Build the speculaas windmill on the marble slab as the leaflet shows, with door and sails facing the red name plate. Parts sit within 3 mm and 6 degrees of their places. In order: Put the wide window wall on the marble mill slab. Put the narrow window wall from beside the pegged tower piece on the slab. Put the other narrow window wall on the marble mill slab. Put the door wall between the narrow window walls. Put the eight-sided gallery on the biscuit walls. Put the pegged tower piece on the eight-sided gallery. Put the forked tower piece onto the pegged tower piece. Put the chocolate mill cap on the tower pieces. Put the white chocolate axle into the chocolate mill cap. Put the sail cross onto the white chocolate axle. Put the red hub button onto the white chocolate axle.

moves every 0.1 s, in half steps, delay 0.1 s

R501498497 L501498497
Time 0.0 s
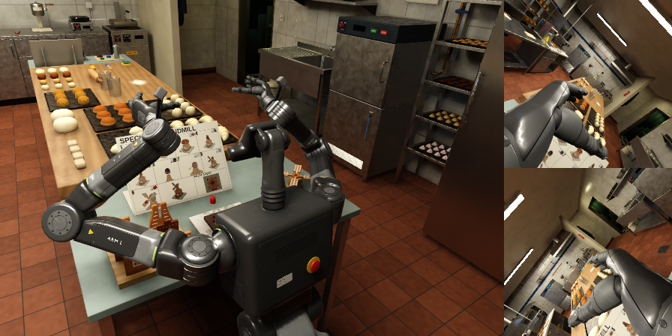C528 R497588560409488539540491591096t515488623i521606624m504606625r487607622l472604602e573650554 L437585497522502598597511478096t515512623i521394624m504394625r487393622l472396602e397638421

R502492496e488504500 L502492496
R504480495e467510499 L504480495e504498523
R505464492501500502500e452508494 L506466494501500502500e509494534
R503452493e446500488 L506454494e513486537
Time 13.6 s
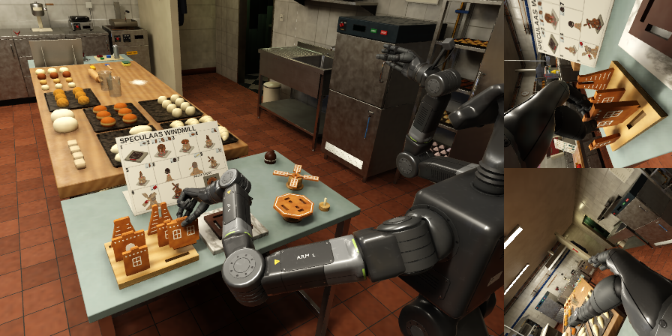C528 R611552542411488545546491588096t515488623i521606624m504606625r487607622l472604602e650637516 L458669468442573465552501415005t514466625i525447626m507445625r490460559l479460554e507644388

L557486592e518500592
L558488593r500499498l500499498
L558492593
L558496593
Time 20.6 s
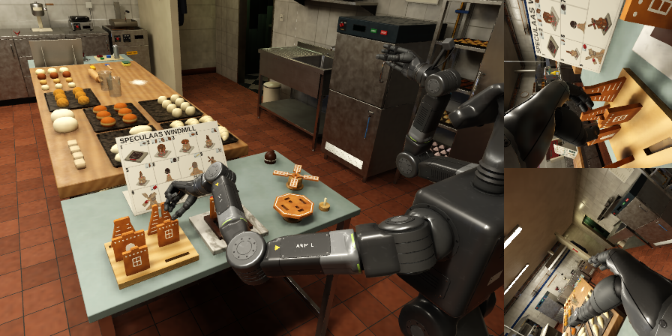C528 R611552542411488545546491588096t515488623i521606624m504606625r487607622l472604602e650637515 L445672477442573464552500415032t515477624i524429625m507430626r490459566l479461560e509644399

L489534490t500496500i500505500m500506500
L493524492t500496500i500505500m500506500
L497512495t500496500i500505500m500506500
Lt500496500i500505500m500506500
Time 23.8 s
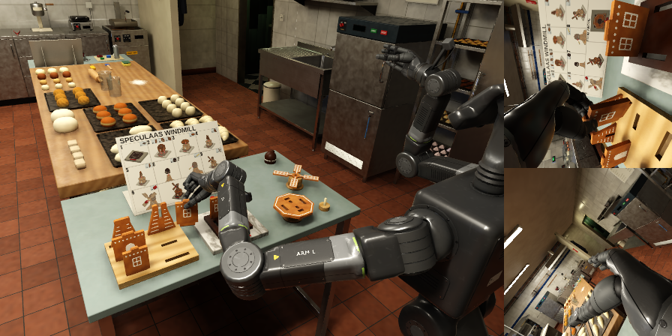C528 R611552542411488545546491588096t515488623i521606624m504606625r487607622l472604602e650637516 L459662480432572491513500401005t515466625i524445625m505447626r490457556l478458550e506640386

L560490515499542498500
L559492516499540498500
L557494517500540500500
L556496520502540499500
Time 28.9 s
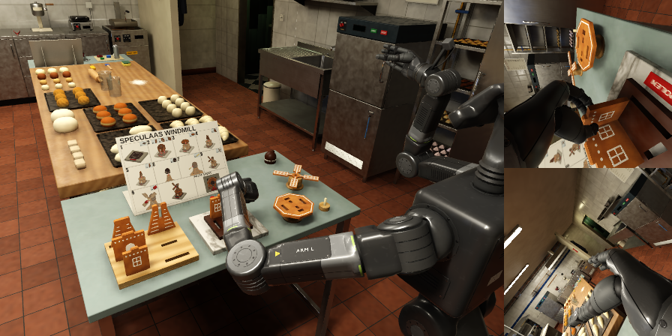C528 R611552542411488545546491588096t515488623i521606624m504606625r487606622l472604602e650637515 L499678507463571560412494454023t515473625i524435626m506435626r490460561l479460555e509646395

Rr502440459l507438484 Lr500500502
Ri502500500r503460446l506447458 Lr500500502
Rr501486460l503473456 Lr500500502l500500502
Rr501498482
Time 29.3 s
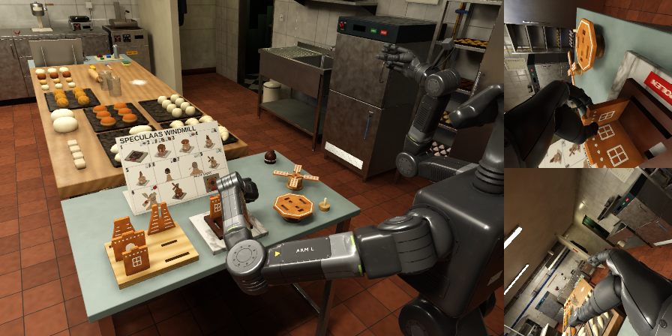C528 R611552542411488545546491588096t515488623i523605624m506606625r489542585l478543589e650637515 L499678508463571560412494454022t515472624i524435626m506435625r490460565l478460557e509646395

Rr500500495l500501490
R503496498502500499500t500503501i500494501m500497500l501501495 L503492498t500504500i500496500m500496500
R499490498504498491500t500509501i500488501m500491500e522484513 L508474493499500498500t500509500i500491500m500491500
R493484497508496481500t500511501i500486501m500488500e539472523 L511456487496500498500l501501501
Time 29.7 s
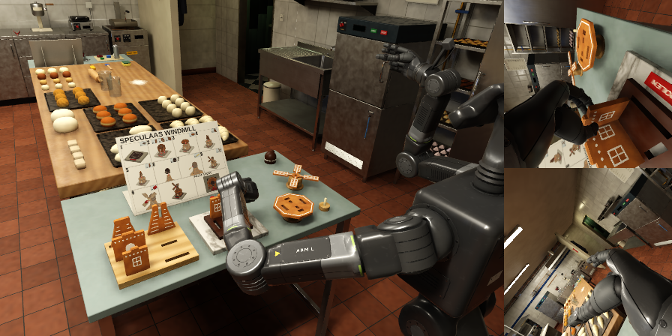C528 R611552542411488545546491588096t515488623i524604625m506606625r490540566l478539561e650637515 L499677507463571560412494454023t515473624i524434626m506434625r490460566l478460559e509646395

R491478496512494474500t500511500i500488500m500488500l500500499e538458521 L511444479496498498500
R485474495514494468500t500511500i500489500m500488500e526456517 L503444470499492498500
R481472495516492465500t500513500i500489500m500488500 L479446454502480499500
R478476495517492462500t500514500i500489500m501488500 L455458441503468501500
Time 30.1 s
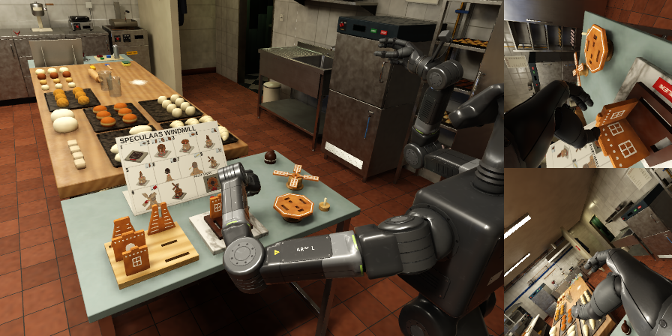C528 R608548541409502541540476589069t515503624i524586626m506589625r490540566l479539560e656629519 L500667503462572558413494451040t515481624i524426626m506426625r490460566l479461560e507642392

R478480495517492462500t500512500i500489500m501488500 L440470436501462502500
R476482496517494462500t500510500i500495500m500490500 L439480441501460502500
R478486499518494464500t500503500i500496500m500495500 L440484447503458501500
R479488501518494464500t500502500m500497500 L442488451503458501500
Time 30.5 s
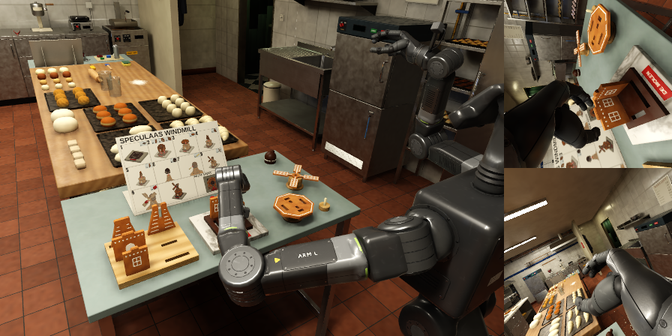C528 R602545540410521538526457586042t515518624i524575626m506575625r490540566l479539560e659621521 L487662491448571547429494430040t515481624i524426626m506426625r490460566l479461560e505637379

R478494499518492464500t500499500i500498500 L443490452503458501500
R476496498517494462500t500505499i500496499m500496499r500500499l500500499 L444492454501458502500
R476502498518494464500t500502500i500500499m500499500r500500501l501500500 L448492457501458502500
R477504497518494464500t500504500i500499500m500498500r500501500 L448494457503458501500
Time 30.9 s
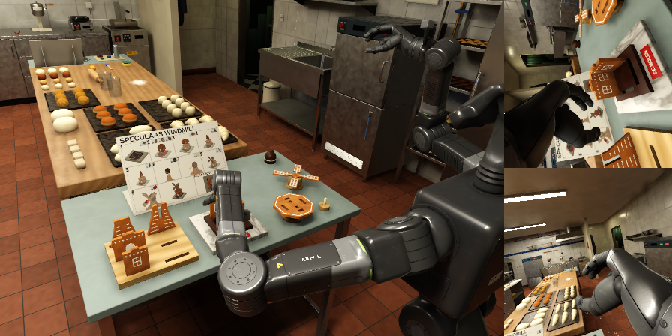C528 R597545540416539538509442581037t515520624i524571625m506572625r490540565l479539559e661614521 L475661481437571532451495413040t515481624i524426626m506426625r490460566l479461560e505634371

R478510499518494464500t500500501i500502500m500501500r500500501 L449496458503458501500
R479512496518494464500m500501500 L449496458503458501500
R479518496518494464500t500499500i500501500 L449496458501458502500
R478520495518492464500 L446496458501458502500
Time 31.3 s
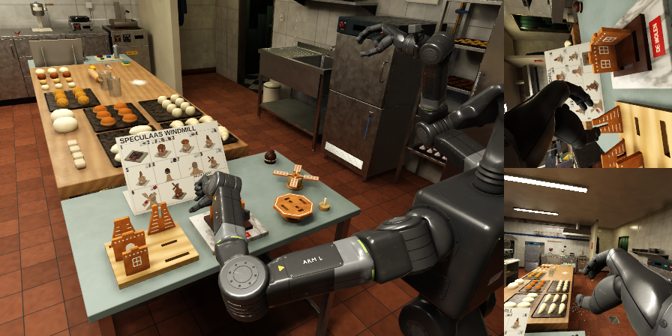C528 R592548540427555540490433574037t515521625i524573625m507573625r490540566l479539560e662609521 L464660472430570514478497403040t515481624i524426626m506426625r490460566l479461560e506633368

R478526495518492464500 L445498459501458502500
R480528494518492464500e507484500 L444500457501458502500e499498503
R480532494518494464500 L444502457501458502500e499498505
R481536492518494464500 L443502455501458502500
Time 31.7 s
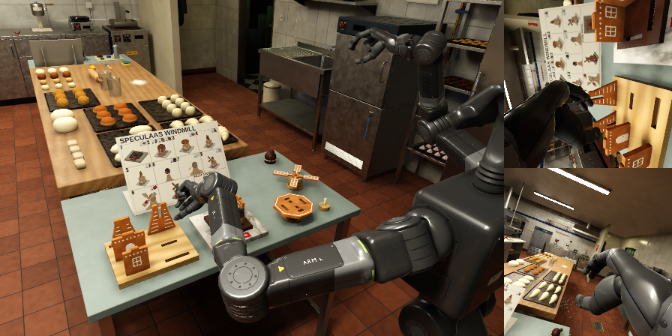C528 R588554539440566544469430564038t515520624i524573625m507573625r490540566l479539560e662607521 L453661463429570494506498400040t515481624i524426626m506426625r490460566l479461560e506633367

R480542491517492462500 L439506453503458501500
R482544490515492463500 L435510450503458501500
R485544490514492466500 L430516446501458502500
R489540490513492471500 L434522449501460502500
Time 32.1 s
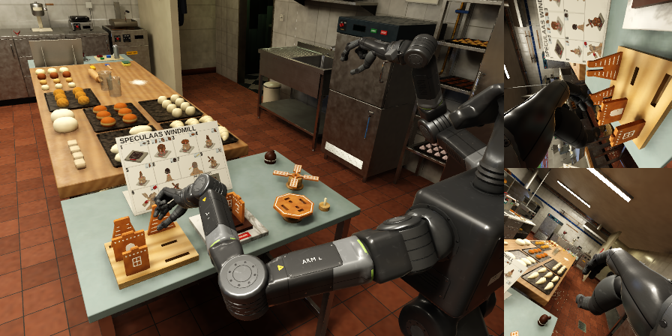C528 R584562538454574549451433556038t515520624i524573625m507573625r490540566l479539560e663605521 L442662455432570478530499405040t515481624i524426626m506426625r490460566l479461560e506634369

R493530492510494478500 L446530458501468502500
R497520495508496486500 L464530471501478502500
R500508496 L482520483
R503502498 L496504493
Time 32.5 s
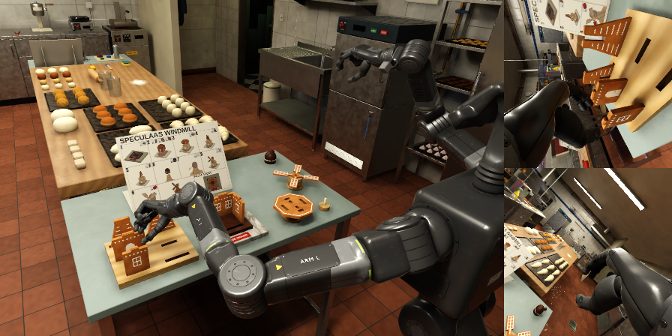C528 R582569537464577553438438548038t515520624i524573625m507573625r490540566l479539560e663606521 L430669445439570463552500414040t515481624i524426626m506426625r490460566l479461560e506637372

hold
hold
hold
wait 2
R506496499
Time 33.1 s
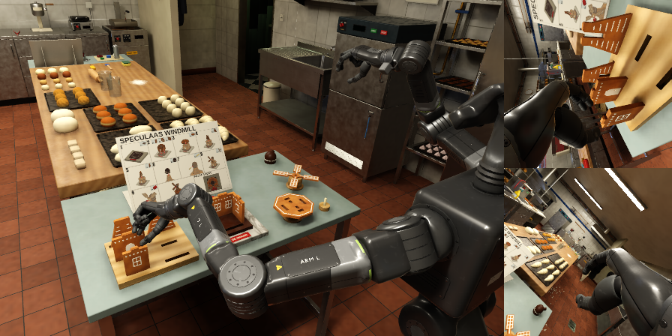C528 R582569537464577553438438548038t515520624i524573625m507573625r490540566l479539560e663606521 L430669445439570463552500415040t515481624i524426626m506426625r490460566l479461560e506637372

hold
hold
hold
R503498498 L494514494t500497500i500504500m500503500
L487532489499498503500t500495500i500506500m500504500
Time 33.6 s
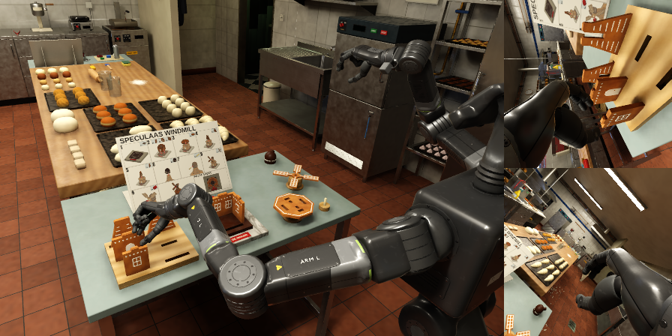C528 R583569537464577553438438548038t515520624i524573625m507573625r490540566l479539560e663606521 L430669445439570463552500415040t515481624i524426626m506426625r490460566l479461560e506637372

L483544487m500504500
L486542488t500496501i500506500m500504501
L489532490t500497501i500506500m500504501
L493522492t500497500i500506500m500505500
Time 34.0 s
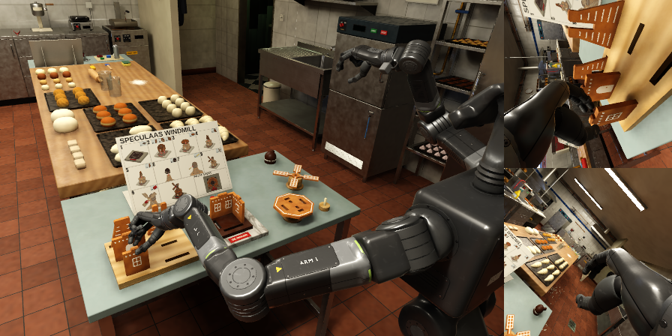C528 R582569537464577553438438548038t515520624i524573625m507573625r490540566l479539560e663606521 L426678443439569462553500415029t515476624i524433626m506431626r490460566l479461560e506639372

L497508495t500495500i500506500m500506500
L501502497t500494500i500506500m500506500
Li500506500m500506500
Lt500495500i500506500m500506500
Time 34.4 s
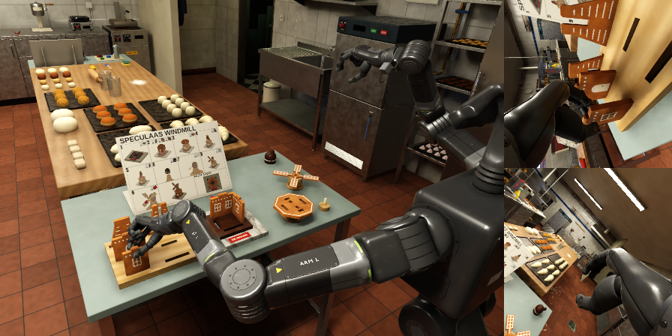C528 R583569537464577553438438548038t515520624i524573625m507573625r490540566l479539560e663606521 L425680442438569462553501415016t516470625i524441626m506438626r490460566l479461560e507640372

Lt499494500i500506500m500506500
Lt499494500i500506500m500506500
Lt500499499i500502499m500506499
Lt500495499i499504499m500502499
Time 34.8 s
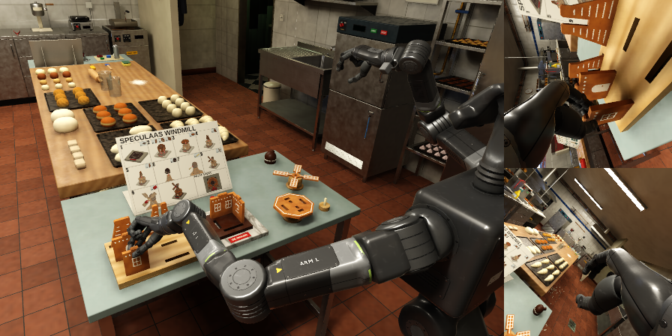C528 R583569537464577553438438548038t515520624i524573625m507573625r490540566l479539560e663606521 L425680442438569462553501415007t515467625i524445627m506444626r490460566l479461560e507640372

Lt501490497i498505498m500503498r500500498l500500499
Lt501484495i498507497m499504497r500500497l500500497
Lt501483495i498508497m499506497l501500497
Lt501484495r500500497
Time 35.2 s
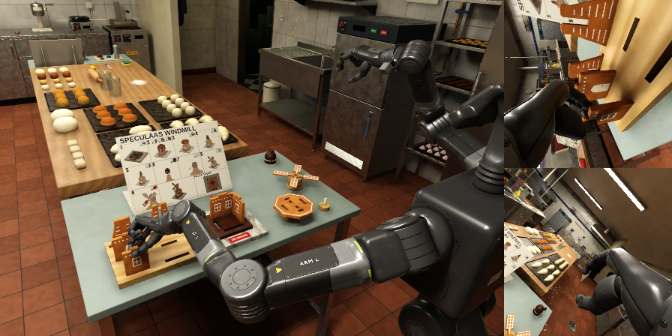C528 R582569537464577553438438548038t515520624i524573625m507573625r490540566l479539560e663606521 L425680442438569462553501415006t515466625i524446626m506445625r490460564l479461558e507640372

Li498509497r500500497l501499497
L503494501t502486495
Lr500500497
Lr500500497l500500498
hold
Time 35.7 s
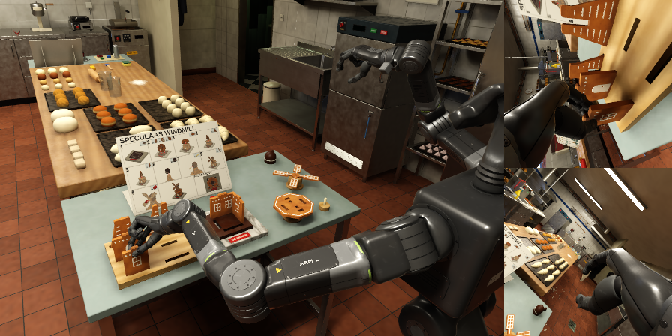C528 R582569537464577553438438548038t515520624i524573625m507573625r490540566l479539560e663606521 L425680442438569462553501415005t515466625i524446626m506445625r490460560l479460554e507640373

Lr500499497l500500498
hold
R503504498502498496500 L504486500
R500514496504498491500 L504466500r500499499l500499499
R496528493508496481500 L513446506500508500500
R491542489511494475500 L526438520500520500500
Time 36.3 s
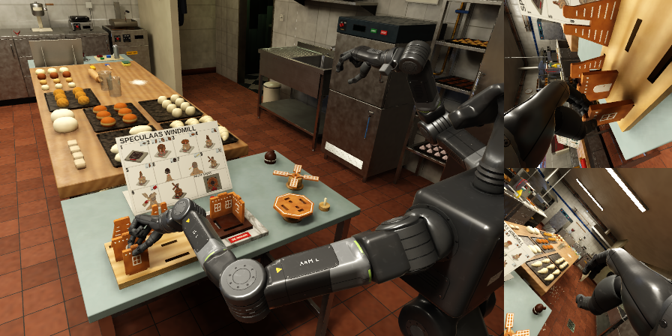C528 R582570537466577554436439547038t515520624i524573625m507573625r490540566l479539560e663606521 L425678442438569462553501415005t515466624i524446626m506445625r490459557l479460552e507640372

R490554487512490469500 L543446533500532500500t501485495r499499499l500499499
R489560486513490467500 L555462541500538500500
R490564483514488466500 L560476546500540500500
R491568482516488465500 L559486544500540500500
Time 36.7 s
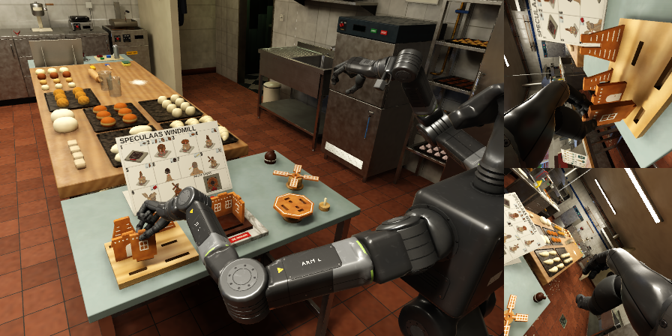C528 R580580535478578559423449539038t515520624i524573625m507573625r490540566l479539560e662608521 L432668448432569474536501407005t515466624i524446626m506445625r490458556l478459551e506635368

R493572481516488465500 L557492540500540500500
R495572480514488466500 L554494540500540500500
R496574477514486466500 L550494537500540500500
R496576477513486464500e501512502 L550494537502540499500
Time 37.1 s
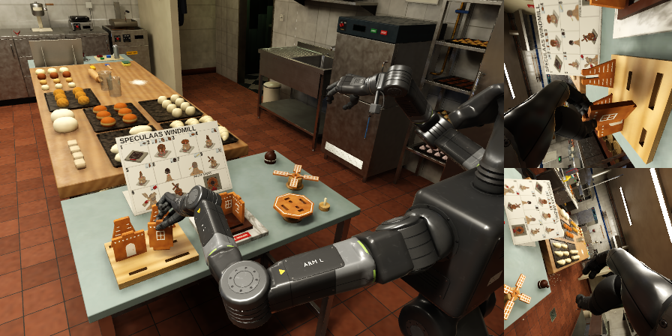C528 R579594531491575566410466527038t515520624i524573625m507573625r490540566l479539560e662611522 L442667457428569493510500400005t515466624i524446626m506445625r490458556l478458551e507634364

R497578476513486464500 L550496537501542497500
R500580477512486465500 L550496537499542498500
R499582475513484467500 L548496534500542500500
R502582476513482467500 L549498536500540500500
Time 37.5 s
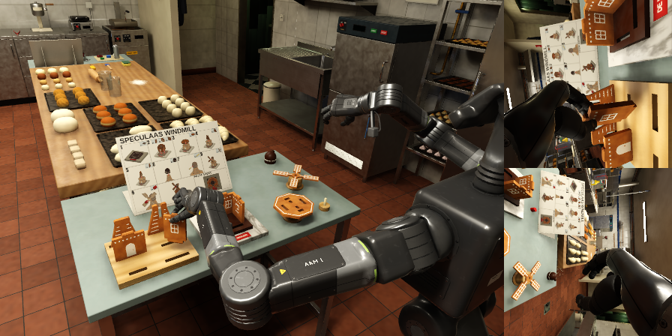C528 R578610527502569572402487516038t515520624i524573625m507573625r490540566l479539560e662613522 L452666466429569513482500402005t515466624i524446626m506445625r490458556l478458551e507632363

R502578476513484467500 L548498537500540500500e496496509
R503572477510486470500 L549498538500542500500
R503558482509488476500 L548498537502542499500
R503542486506490482500 L550502540502542499500
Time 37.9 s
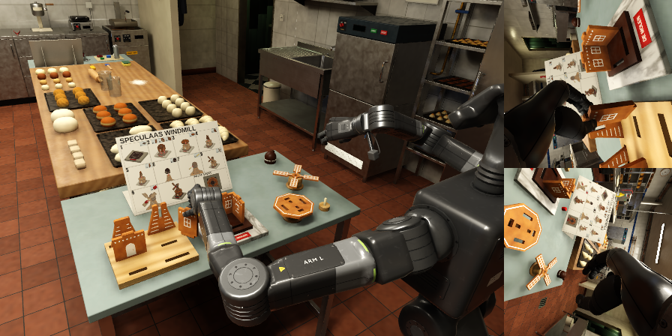C528 R578625523509562578400508505038t515520624i524573625m507573625r490540566l479539560e660618521 L461666473435569532456500410005t515466624i524446626m506445625r490458556l478458551e506632365

R505524492503494489500 L551502542500542500500
R504510495 L553502545500540500500
L555502549500540500500
R504498500500500500500 L557506552500540500500
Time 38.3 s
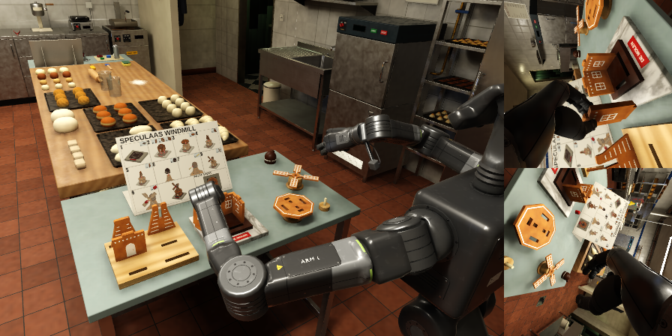C528 R578631521510559580401517501038t515520624i524573625m507573625r490540566l479539560e660620521 L471667482447569549433501426005t515466624i524446626m506445625r490458556l478458551e506635371

L550508552500536500500
L538512552500530500500
L523510538500520500500
L511504519
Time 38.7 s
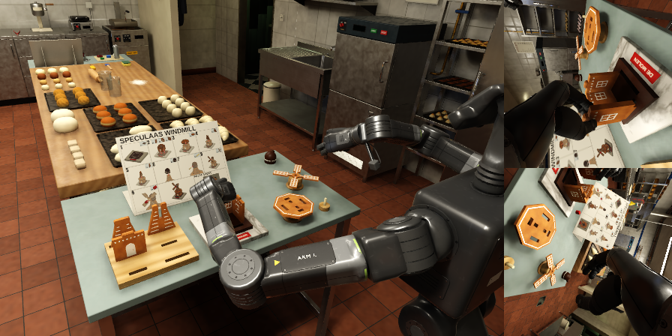C528 R578631521510558580401517501038t515520624i524573625m507573625r490540566l479539560e660620521 L480669492459569559418501442005t515466624i524446626m506445625r490458556l478458551e506641382

hold
hold
L503496498
hold
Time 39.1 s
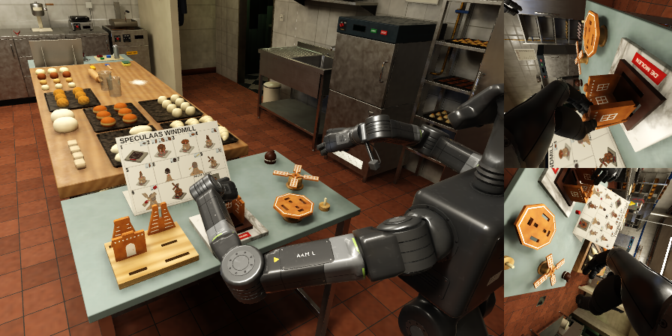C528 R578631521510558580401517501038t515520624i524573625m507573625r490540566l479539560e660619521 L481670496463569562415501448005t515466624i524446626m506445625r490458556l478458551e506642385

L501502502502500499500
L495510508505498492500
L493514509505498490500
L496512505
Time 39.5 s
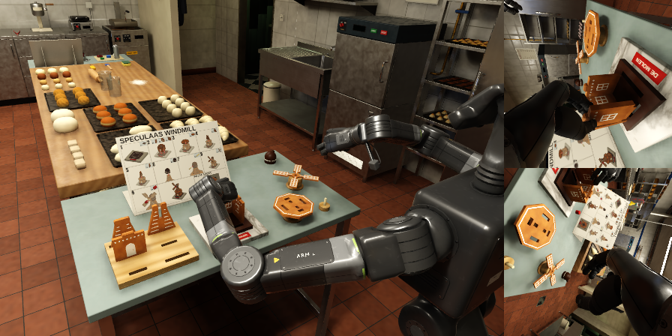C528 R578631521510559580401517501038t515520624i524573625m507573625r490540566l479539560e660620521 L481671496464569562415503447005t515466624i524446626m506445625r490458556l478458551e507643385

L500508500
L502510499
L503514501
L503516501
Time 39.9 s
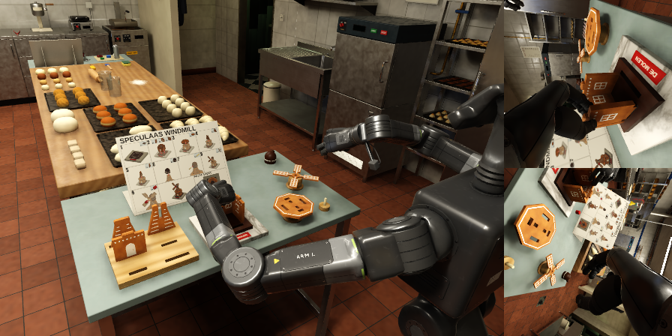C528 R578631521510559580401517501038t515520624i524573625m507573625r490540566l479539560e660620521 L480674497466570563415507447005t515466624i524446626m506445625r490458556l478458551e507644386

L503514501
hold
hold
L503498498
